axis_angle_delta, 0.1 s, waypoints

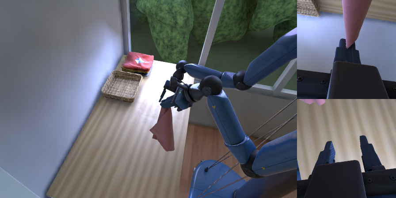R 550 -161 167, 20 69 -70, 98 -8 21, 50. L 518 46 400, 67 -6 -74, 6 100 -3, 5. Base. Camera 433 581 1036, 19 -63 -75, -95 -31 3

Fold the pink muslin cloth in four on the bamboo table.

right position: 2.6 2.4 0.7; rotation: -0.27 -0.10 0.96 10.8
left position: 0.0 -0.1 0.1; rotation: -0.62 0.41 0.67 0.6; gripper: 0.0
base: 0.0 0.0 0.0
